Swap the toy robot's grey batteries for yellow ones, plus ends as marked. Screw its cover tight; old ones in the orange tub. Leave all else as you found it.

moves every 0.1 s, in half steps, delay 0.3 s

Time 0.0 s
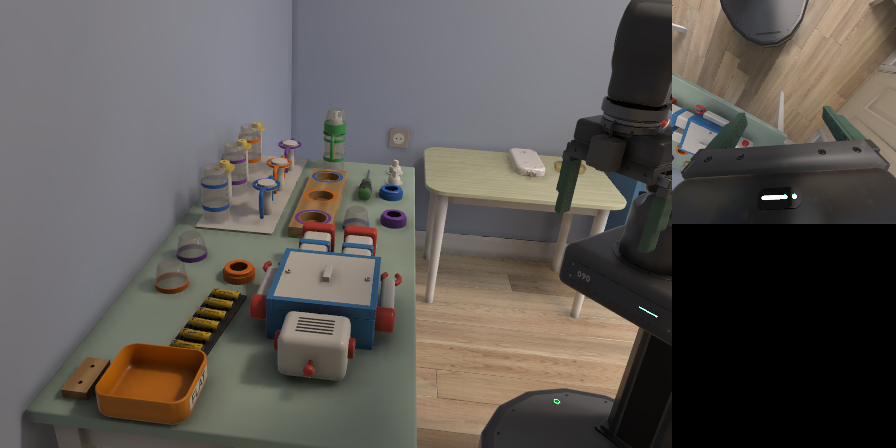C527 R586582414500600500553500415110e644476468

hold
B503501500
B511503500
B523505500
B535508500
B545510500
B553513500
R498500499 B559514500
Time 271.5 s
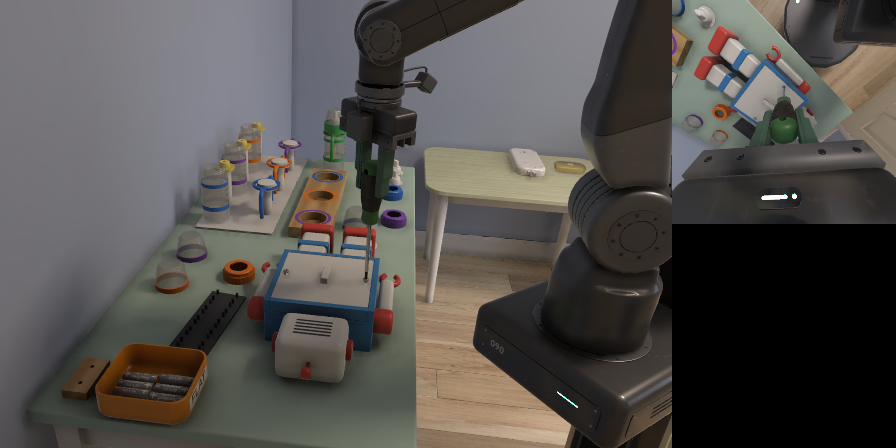C527 R516589452500600500547500412031e587476428

R501512498
hold
R499512497500508500500
R500512500500544500500
R502512501499582502500
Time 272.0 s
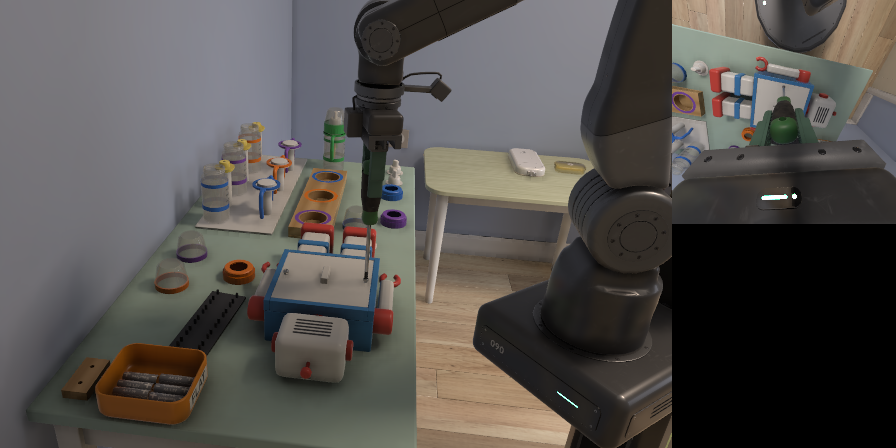C527 R516589452500600500517500401031e587476428

R501512503499602502500
R501512503500608500500
R500512500500608500500
R502512501500608500500
R502512501499608502500
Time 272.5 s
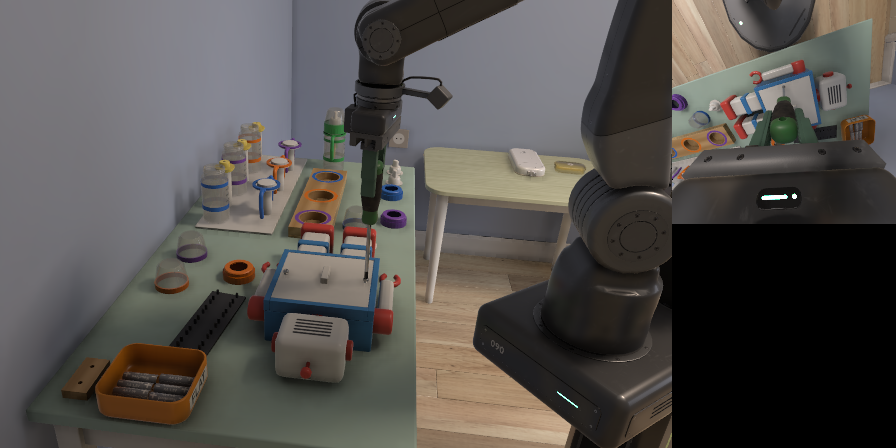C527 R516589453500600500450500413031e587476428

R502512501499608502500
R503512499502608501500
R503512499502608501500
R503512499500608500500
R503512499500608500500
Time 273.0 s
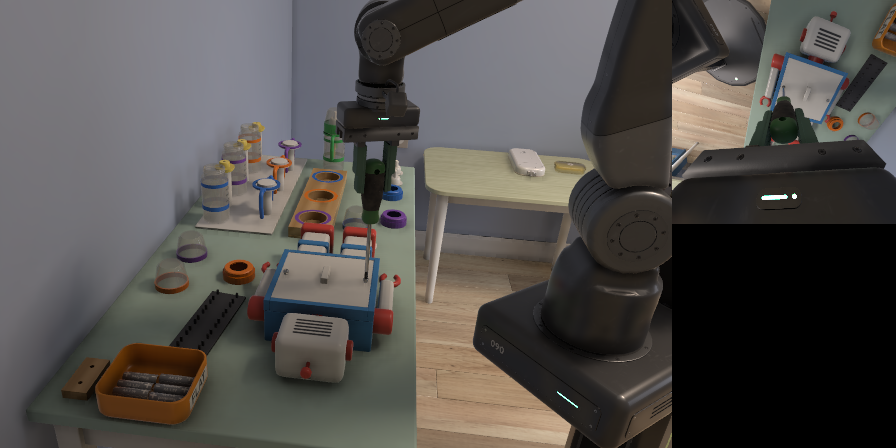C527 R517589453500600500400500493031e587476428

R503512499502608501500
R503512499502608501500
R501512498500608500500
R501512498500602500500
R501512498502566501500
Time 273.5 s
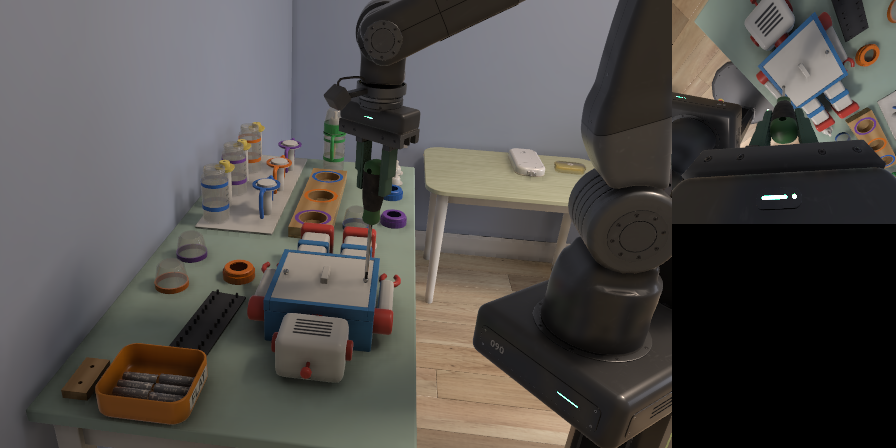C527 R517589453500600500439500579031e588476428

hold
hold
hold
R500500500500496500500
R500488500500484500500
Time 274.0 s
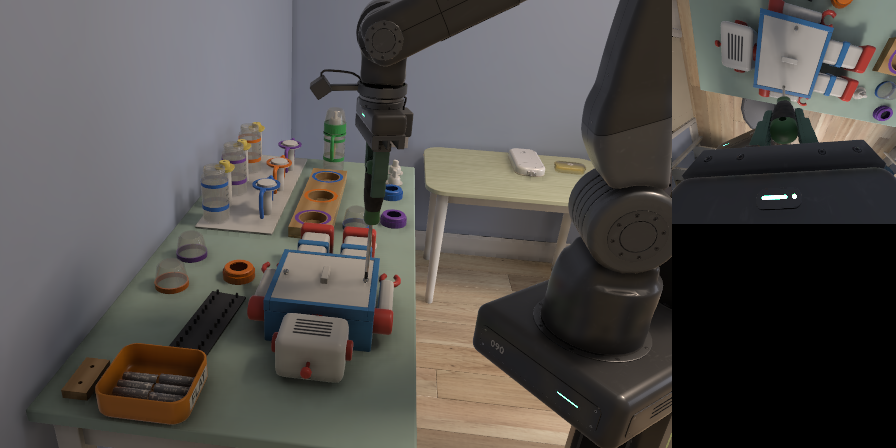C527 R517589452500600500482500598031e588476428

R500486500502450501500
R501492498502414501500
R501498498500394500500
R501500498500386500500
R501500498500384500500
R499498497500382500500
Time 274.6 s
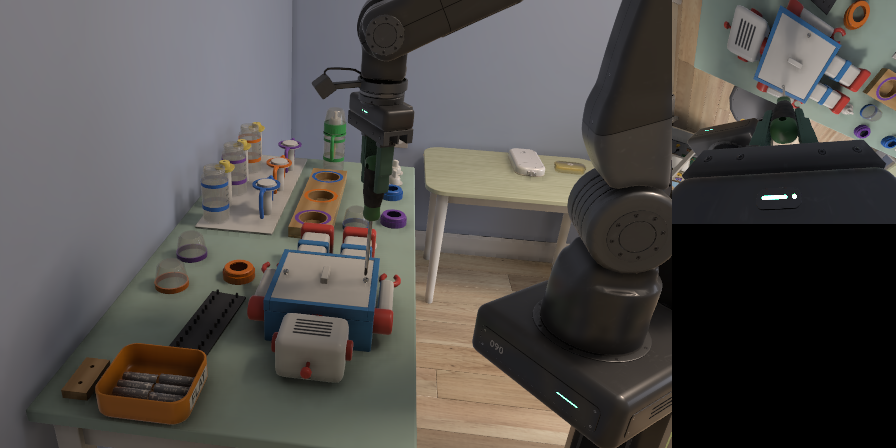C527 R517587452500600501441499581031e589476428

R499498497500382500500
R501500498500382500500
R501500498500382500500
R501500498500382500500
R501500498500382500500
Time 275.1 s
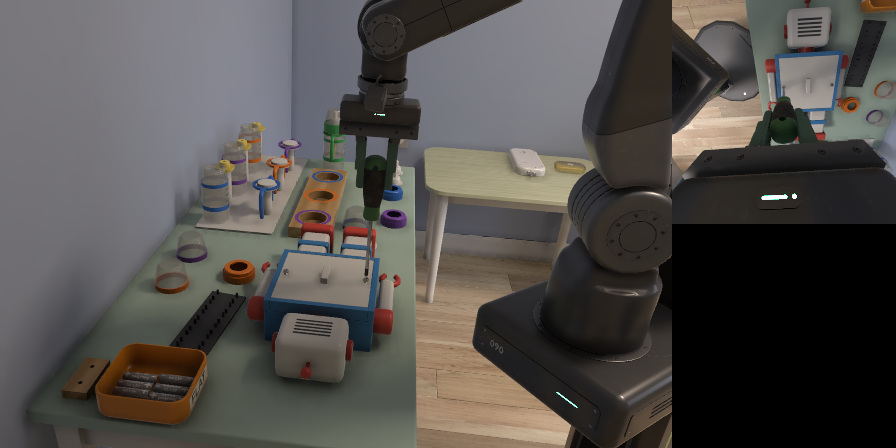C527 R517587452499600500401499487031e589475428

R501500498500382500500
R499498497500382500500
R499498497500382500500
R501498498502382501500
R503500499502382501500
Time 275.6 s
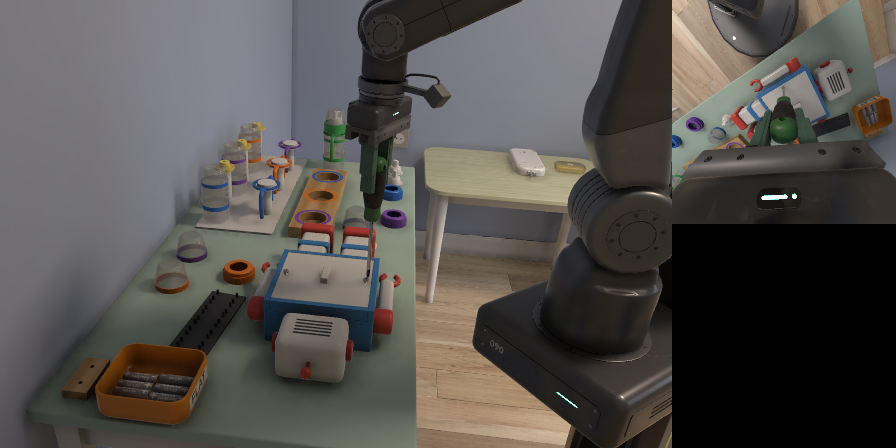C527 R517587452499600499465499406031e589475428

R503500499500382500500
R501500498500380500500
R500498500500380500500
R501498498502382501500
R501500498500382500500
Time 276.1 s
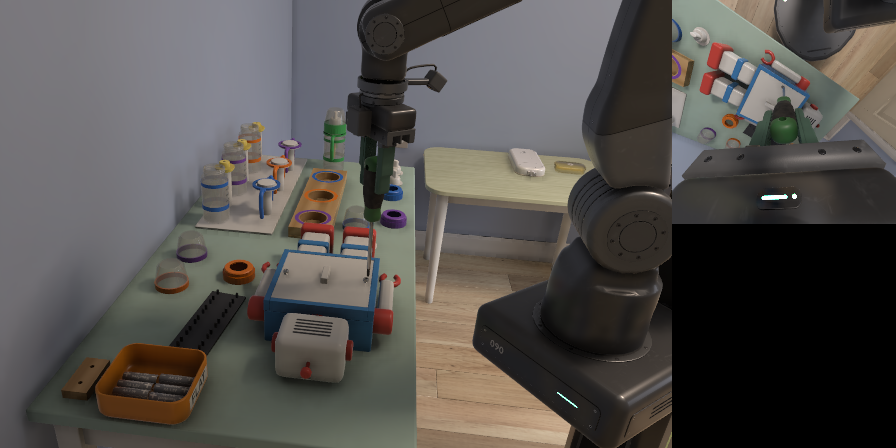C527 R517587452500600499567499426031e589476428

R501500498500390500500
R500500500500430500500
hold
R503498499500496500500
hold
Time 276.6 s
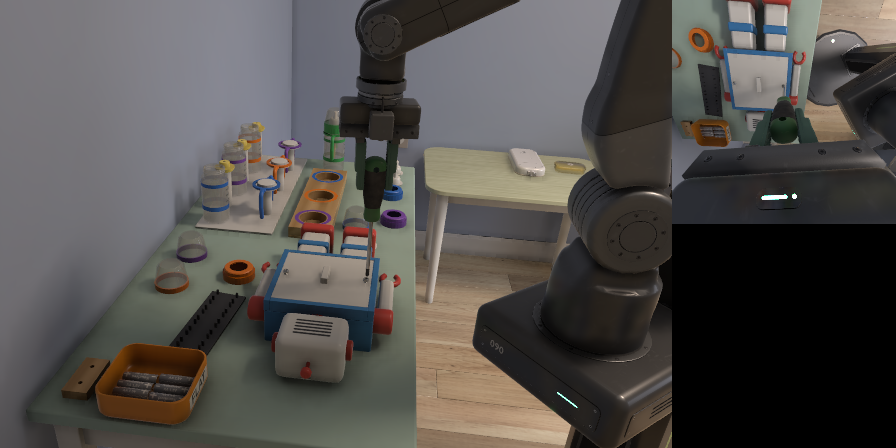C527 R517587452501600500598499519031e589476428

hold
R498508499
R498516499500508500500
R498516499502548501500
R501510498502592501500
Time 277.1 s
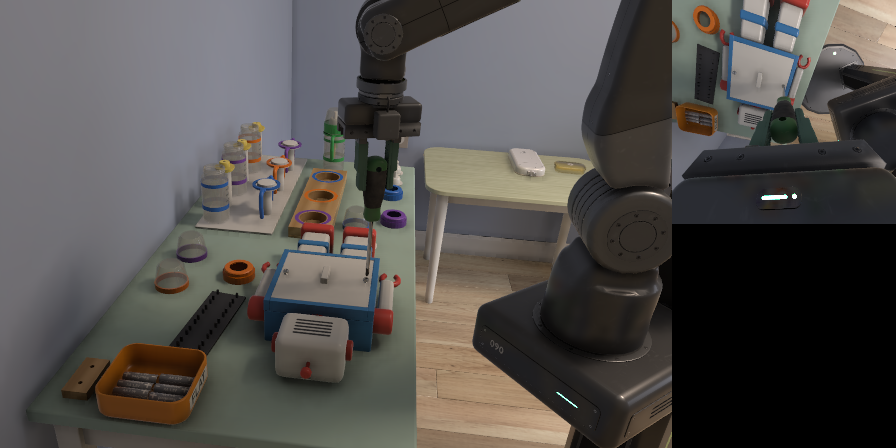C527 R517587452501600500597500524031e588476428

R500512500502614501500
R498512499500618500500
R497512501500620500500
R500512500500620500500
R499512502500620500500
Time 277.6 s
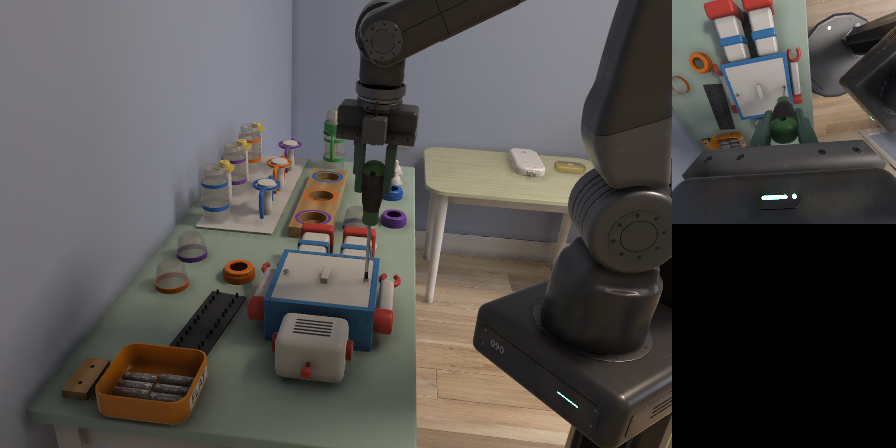C527 R517589452500600500591500459031e587476428

R499512502500620500500
R499512502500620500500
R502512501500620500500
R502512501500620500500
R502512501500620500500
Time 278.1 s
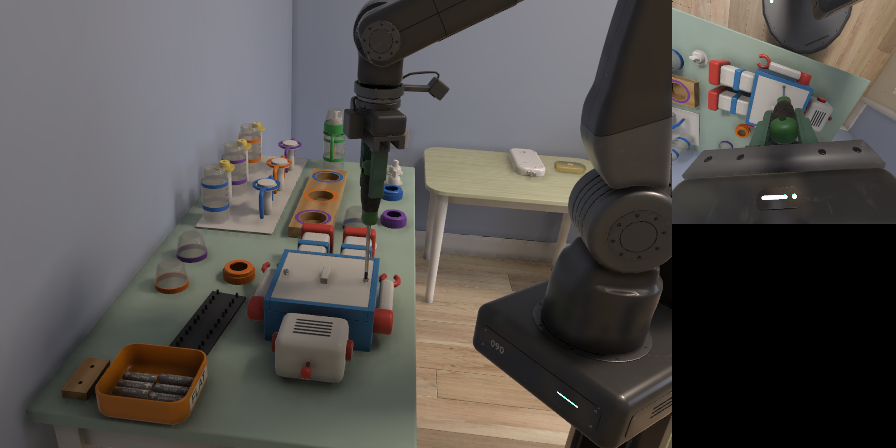C527 R516589452500600500506500400031e587476428

R502512501500620500500
R504512502500620500500
R504512500500620500500
R504512500500620500500
R503512499500620500500
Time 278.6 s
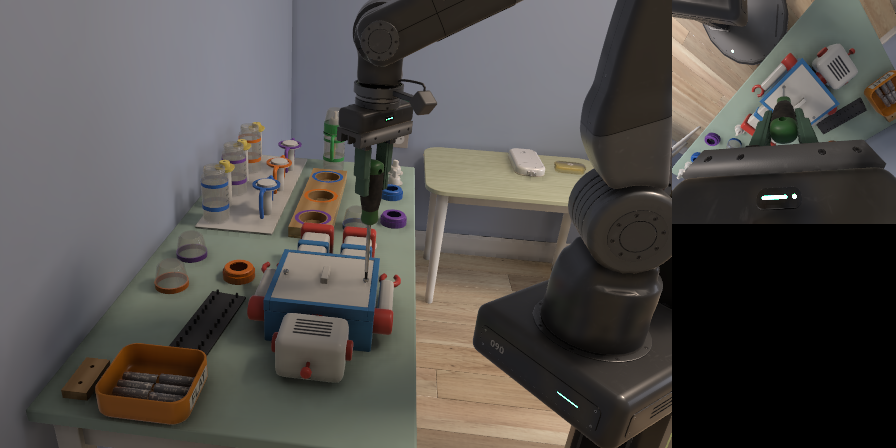C527 R516589453500600500415501448031e587476428

R503512499500620500500
R504512497500620500500
R504512497499620502500
R502512496500620500500
R502512496500612500500
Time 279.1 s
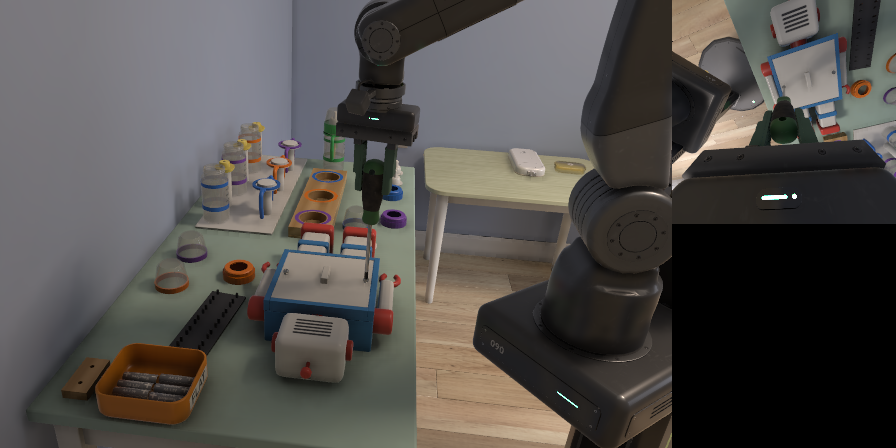C527 R517589453501600500414501551031e587476428

R502512496500572500500
R501512498
hold
hold
R501500498500496500500
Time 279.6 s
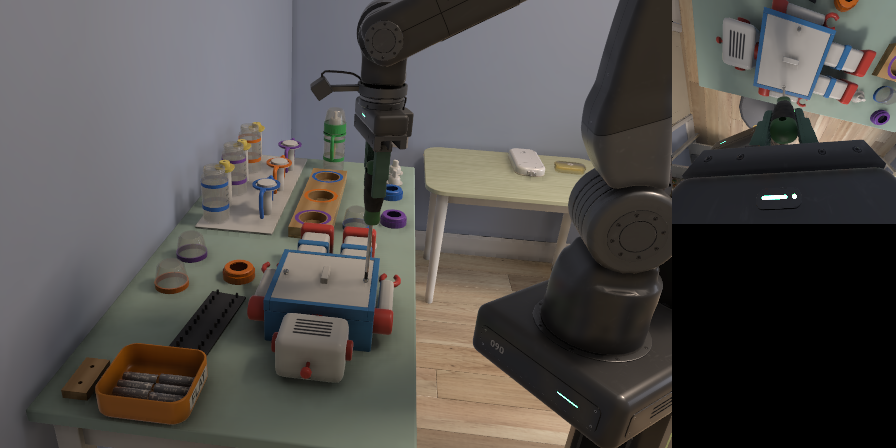C527 R517589452500600500482500598031e588476428

R501490498500484500500
R501488498500450500500
R501492498499414502500
R501496498499394502500
R501498498500386500500
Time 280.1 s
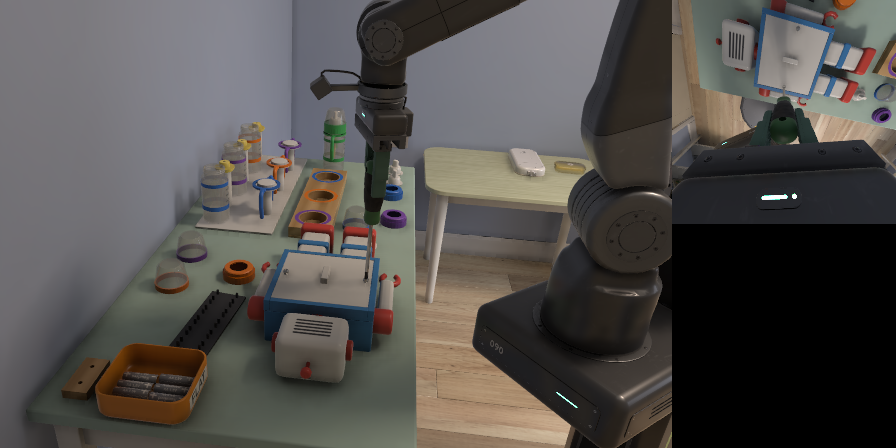C527 R517588452500600500473500596031e589476428

R499500497500384500500
R499500497500382500500
R501500498500382500500
R501498498500382500500
R501500498500382500500
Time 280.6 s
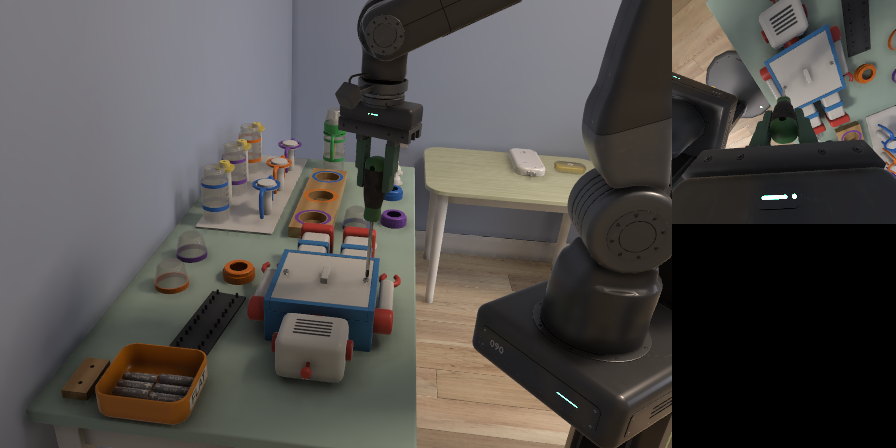C527 R517587452500600499405500530031e589476428

R499500497500382500500
R499500497500382500500
R501498498500382500500
R501498498500382500500
R501498498500382500500
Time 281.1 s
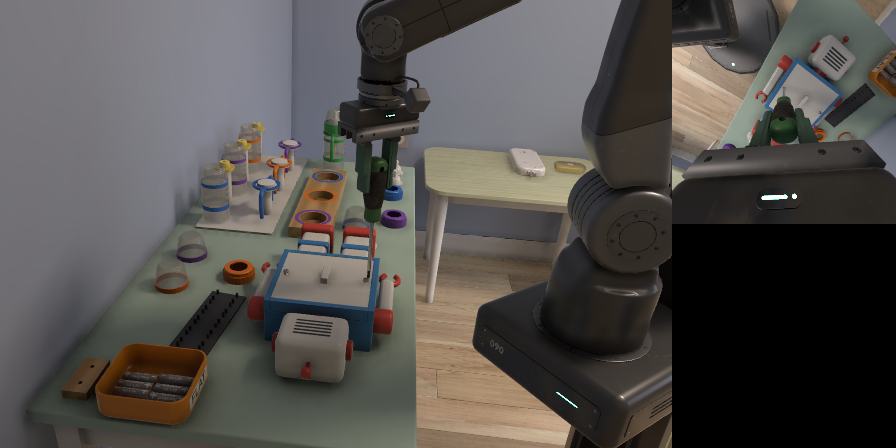C527 R517587452500600500429500430031e589476428

R500500500500382500500
R500500500500382500500
R501500498500382500500
R501498498500380500500
R501498498499380502500
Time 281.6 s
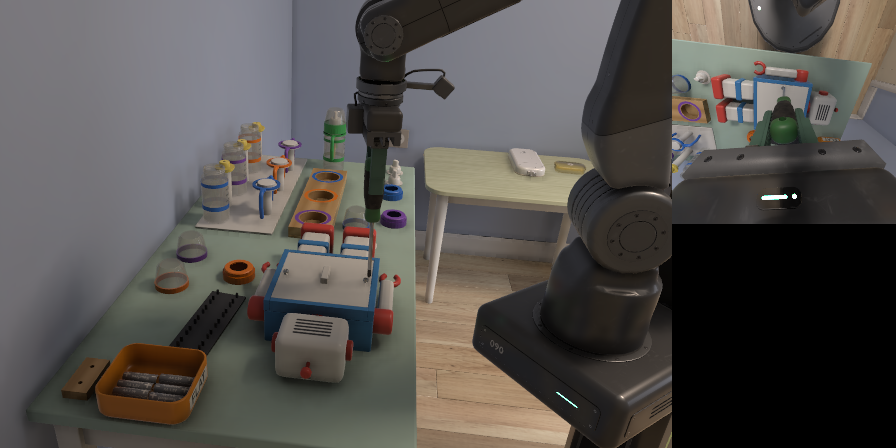C527 R517587452501600500529500404031e589476428

R500498500499382502500
R501500498502382501500
R501500498502390501500
R501500498500430500500
hold
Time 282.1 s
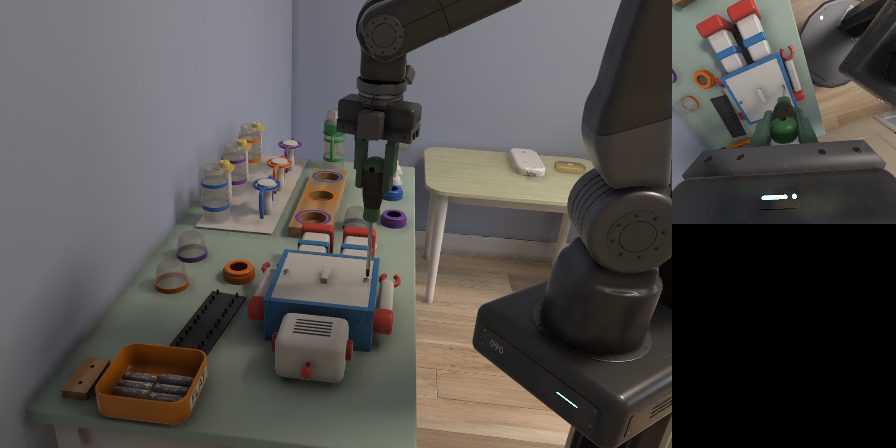C527 R517587452500600500598500482031e589475428

R500498500500496500500
hold
hold
R503508499
R503514499500508500500
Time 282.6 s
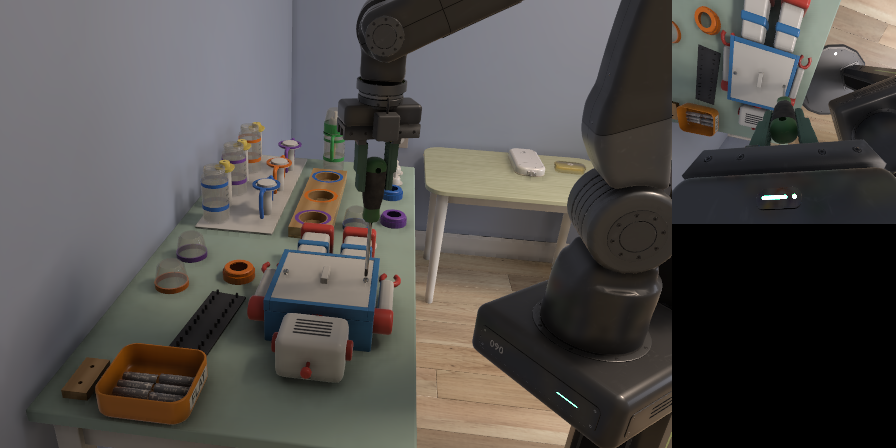C527 R517587451500600500597500524031e589475428

R500514500500548500500
R500510500500592500500
R500512500500614500500
R500512500500618500500
R500512500500620500500
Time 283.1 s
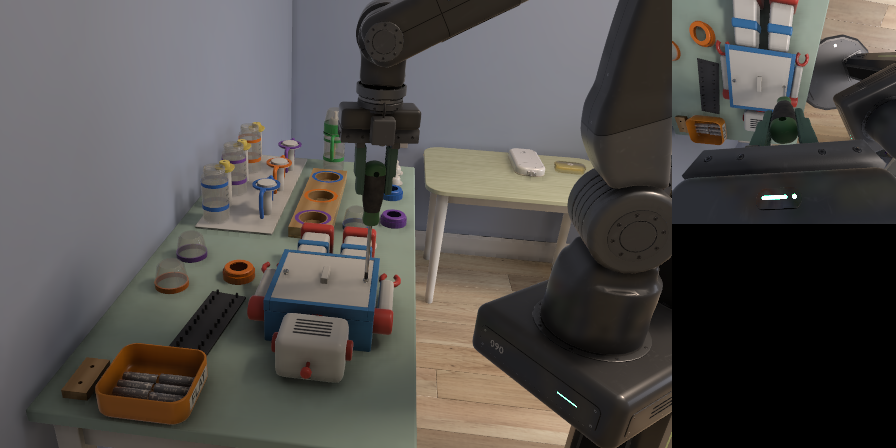C527 R517589452500600500600500490031e588476428

R500512500500620500500
R499512502498620499500
R499512502498620499500
R500512500500620500500
R502512501500620500500
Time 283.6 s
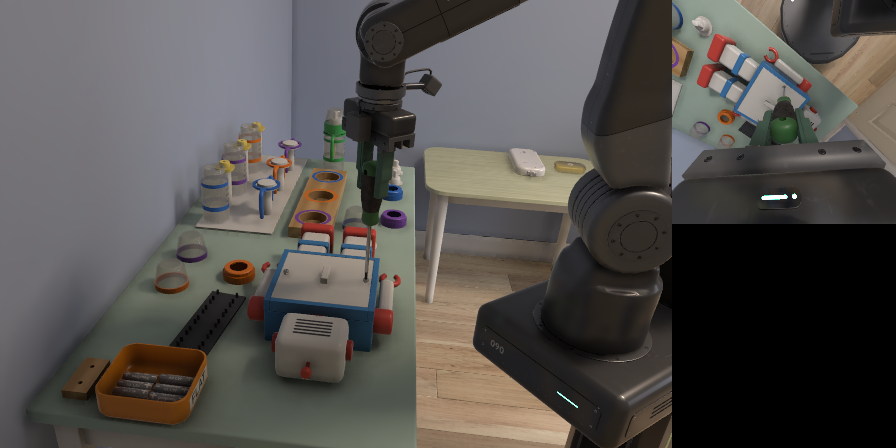C527 R516589452500600500538500408031e587476428

R502512501500620500500
R502512501500620500500
R502512501500618500500
R504512502500618500500
R504512500500620500500
